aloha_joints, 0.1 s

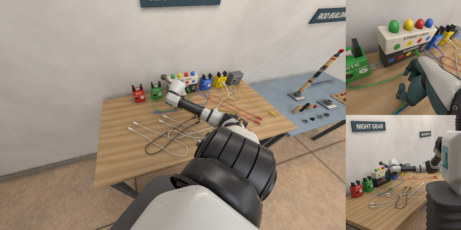R joints -2 53 99 15 -78 105, 433 -573 68, 36 6 -93, 6 -100 -4, 11, tips 17 29 106, 18 66 108, 6 44 74, -10 40 66, -21 40 59. Torso joints 378. Base. Head -51 49. Camera 48 -67 627, 40 -51 -76, -78 -62 1
[-0.030, 0.918, 1.735, 0.268, -1.364, 1.830, 0.11, 0.017, 0.029, 0.106, 0.018, 0.066, 0.108, 0.006, 0.044, 0.074, -0.010, 0.040, 0.066, -0.021, 0.040, 0.059, 0.378, 0.000, 0.000, 0.000, -0.898, 0.849]

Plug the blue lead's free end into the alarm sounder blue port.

[-0.137, 0.942, 1.843, 0.311, -1.176, 1.647, 0.12, 0.017, 0.028, 0.106, 0.017, 0.065, 0.108, 0.006, 0.044, 0.074, -0.010, 0.040, 0.065, -0.021, 0.040, 0.059, 0.378, 0.000, 0.000, 0.000, -0.897, 0.849]
